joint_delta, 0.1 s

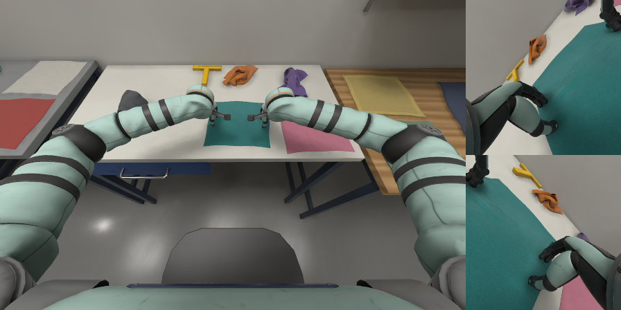R joints 70 46 -64 98 63 -89 99, 581 -122 832, 0 0 -100, 100 -4 0, 37, tips 13 16 104, 17 64 105, 3 67 104. L joints 70 38 -62 92 61 -89 93, 591 77 832, 1 1 -100, -100 4 -1, 37, tips 13 -17 104, 18 -65 105, 4 -67 105. Torso joints 202. Base. Head 0 50. Camera 157 0 1306, 50 0 -87, 0 -100 0

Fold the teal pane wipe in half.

R499500500500497501501478t501515497i500490498m500493499 L498500499500497502501479t501486497i499510498m500506499 B500500500
